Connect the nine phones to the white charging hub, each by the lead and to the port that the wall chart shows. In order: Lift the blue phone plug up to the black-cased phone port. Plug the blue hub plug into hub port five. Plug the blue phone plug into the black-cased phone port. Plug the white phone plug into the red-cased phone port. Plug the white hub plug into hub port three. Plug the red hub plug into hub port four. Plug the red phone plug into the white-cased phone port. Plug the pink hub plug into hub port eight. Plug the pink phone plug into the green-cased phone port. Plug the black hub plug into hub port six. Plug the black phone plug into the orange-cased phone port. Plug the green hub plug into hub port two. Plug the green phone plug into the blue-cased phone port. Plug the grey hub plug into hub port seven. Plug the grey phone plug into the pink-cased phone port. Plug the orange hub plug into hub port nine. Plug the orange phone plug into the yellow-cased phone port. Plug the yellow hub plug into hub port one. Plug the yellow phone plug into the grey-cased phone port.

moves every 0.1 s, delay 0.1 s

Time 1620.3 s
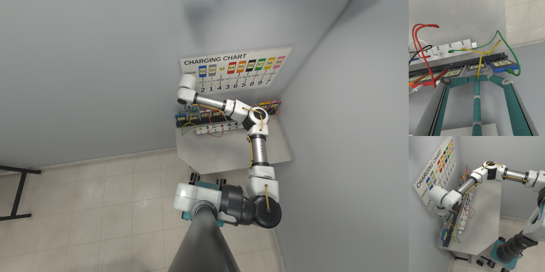C569 R481725382501600507416497554000t500496700i505505701m495504700e561663332

hold
R499501499
hold
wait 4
R499497499
R499496499
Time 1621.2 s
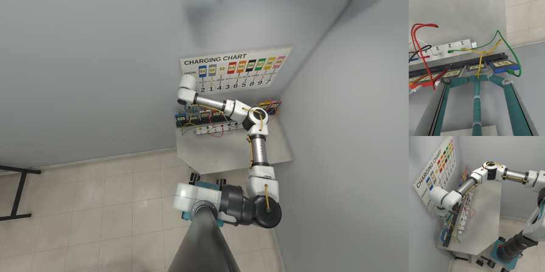C569 R481726382501600507416497554000t500496700i505505701m495504700e561663332

R500496499
R500497499
hold
hold
R499500499
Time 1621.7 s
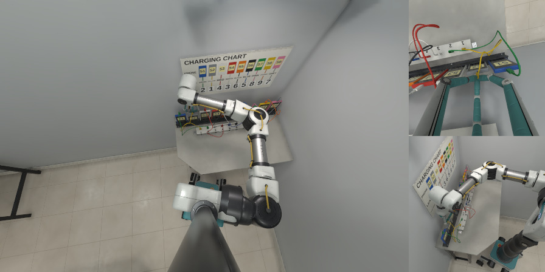C569 R482725382501600507416497554000t500496700i505505701m495504700e561663332

R499501499
R499502499
hold
R499501499
hold
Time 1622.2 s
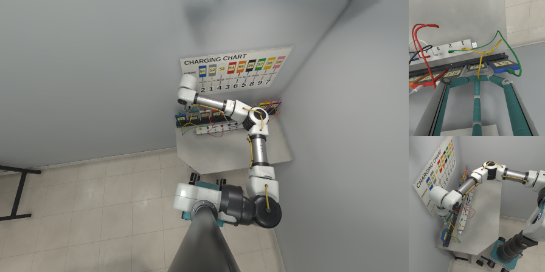C569 R482726382501600507416497554000t500496700i505505701m495504700e561663332

hold
R499500499
hold
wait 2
R498500500t500509496i489491495m509494496
R498500501t500510496i488491494m510493495
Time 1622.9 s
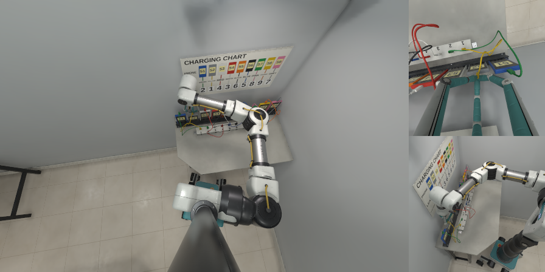C569 R482726382501600507416497554000t500496700i505505701m495504700e561663332

hold
R498500500
Rm509493496
R499501499
hold
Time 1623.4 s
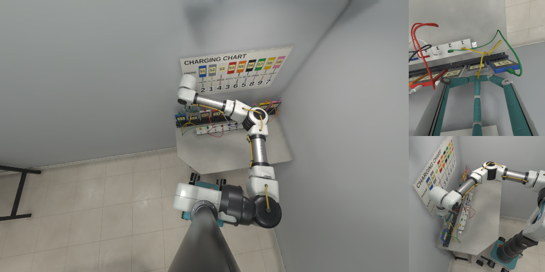C569 R482726382501600507416497554000t500496700i504505700m496504699e561663332

R499501499
hold
Rt500511496i486489494m511492495
R498501499t500513495i484488493m513491494
R499501499t500515494i482487491m515490493
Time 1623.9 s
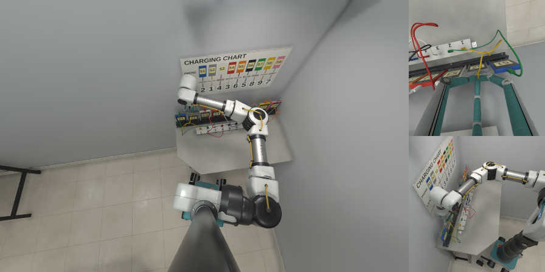C569 R482727382501600507416497554000t500496700i504505700m496504699e561663332

Rt500516493i480486490m518489492
Rt500518493i478485489m520488491
Rt500519492i478484488m520487490
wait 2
R499501501i477484487m521486489
R498501501t500520492i476484487m522486489
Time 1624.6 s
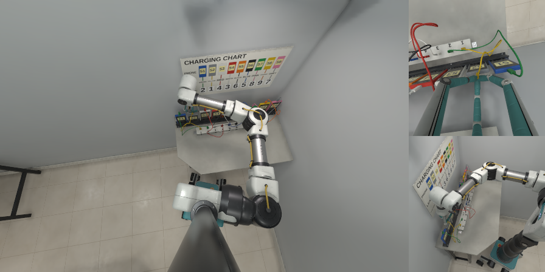C569 R482727382501600507416497554000t500497700i504505700m496504699e561664332

hold
hold
R499502499
hold
hold
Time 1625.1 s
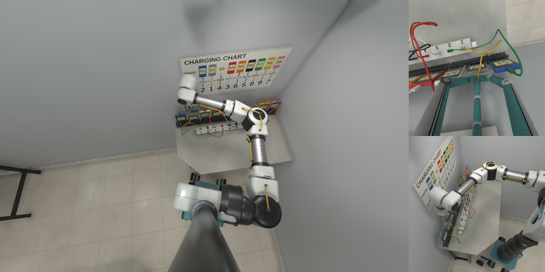C569 R482727383501600507416497554000t500497700i503505700m496504699e561664333

R499502500
hold
R498503499
hold
R499503498
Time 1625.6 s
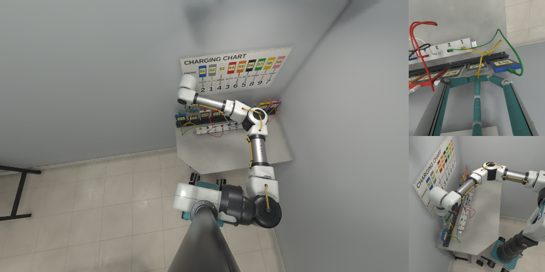C569 R481727383500600507416497554000t500497700i503505700m496504699e560664333

hold
hold
hold
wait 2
R499503500t500519492i477484488
Rm521486490
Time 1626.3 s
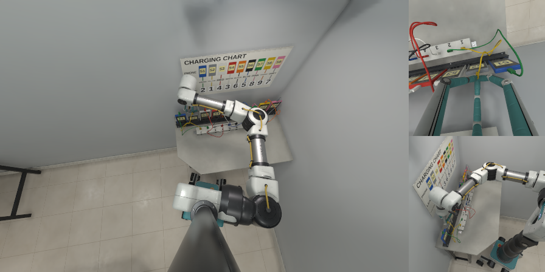C569 R482727383500600507416497554000t500497700i503505700m496504699e561664333

hold
R499504498
Ri478485488m521487490
R500504498
R500504500
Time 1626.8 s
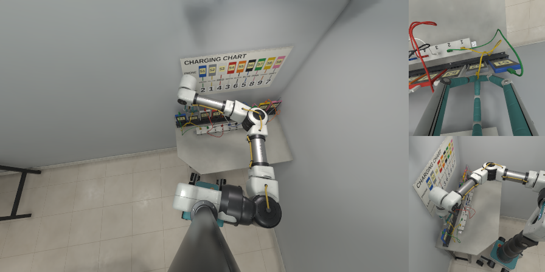C569 R481727383500600507416497554000t500497700i503505700m496504699e561664333

R499504500
Rt500518492
R498504498m520487490
R499504498
R500505498
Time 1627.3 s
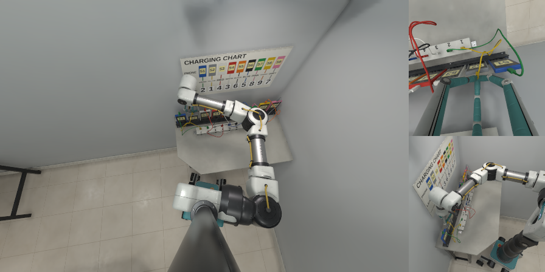C569 R481728383500600507416497554000t500497699i503504700m496504699e560664333

hold
Ri478485489
hold
R499505500
hold
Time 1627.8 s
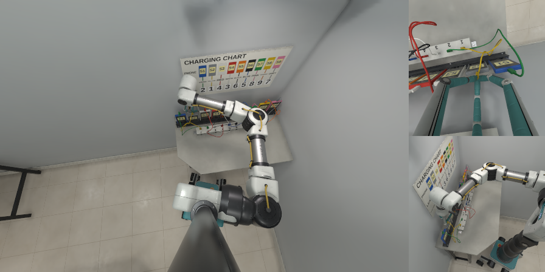C569 R482728383500600507416496554000t500497699i503504700m496504699e561664333

hold
hold
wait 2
R499505498
hold
R500506498
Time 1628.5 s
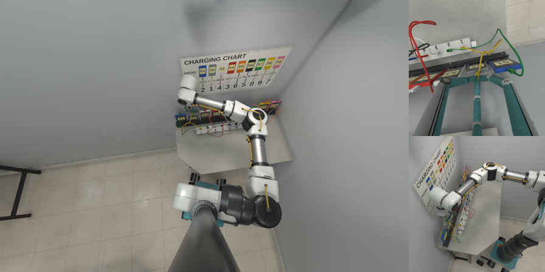C569 R481728384500600507416496554000t500497699i503504700m496504699e560664333

hold
R500506499
R499506500
R499507499
hold
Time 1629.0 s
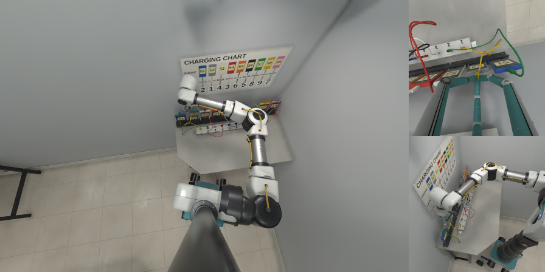C569 R481728384500600507416496554000t500497699i503504700m496504699e560664333

hold
hold
R500507499
R500508499
hold
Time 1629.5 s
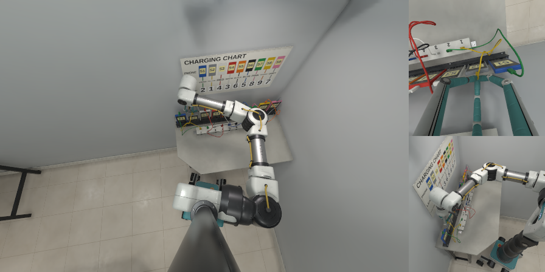C569 R481728384500600507416496554000t500497699i503504700m496504699e560664333

hold
hold
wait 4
R499505499
hold
R499506499
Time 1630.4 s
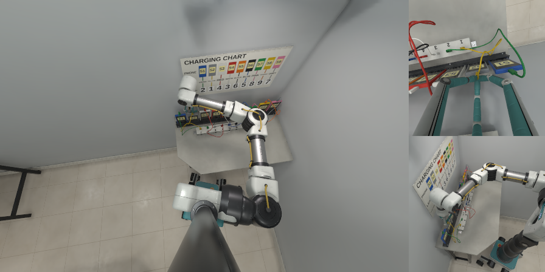C569 R481729383500600507416496554000t500497699i503504700m496504699e560665333

R500506499e501500500
R500507499
hold
hold
hold
hold
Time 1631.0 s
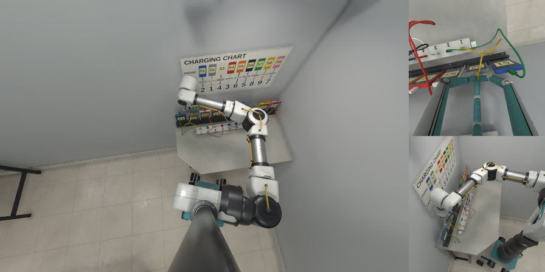C569 R481729384500600507416496554000t500497699i503505700m496504699e561664333

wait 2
R500504499t500529486i466477479m533480480
R499502499t500542476i451469463m549471465
R499500499t500544473i448467459m551469461
R499498499t500544474i449467460m551470462
R499497499t500531483i462475473m538477475
Rt500504495i491490492m511493493
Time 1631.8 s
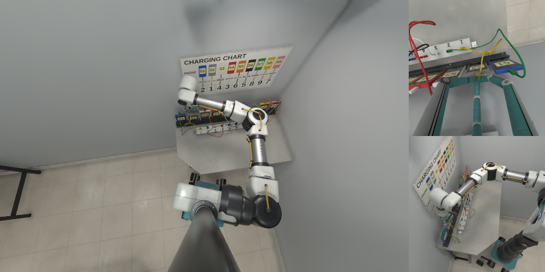C569 R481729383501600506416497554000t500498698i502506699m496503698e561664332

Rt500485501i512502500m490505501
Rt500484502i516505501m487509502
Rt500484502i516507501m488508502
Rt500495501i507504501m495503501
Ri500501500
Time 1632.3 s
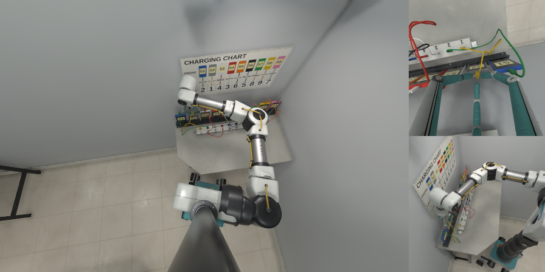C569 R482728383501600507416497554028t500478700i518510699m483510699e561664332

R499499499t500502500i498499500
R499495499
R499491500
R499484500t500501500
R498479500
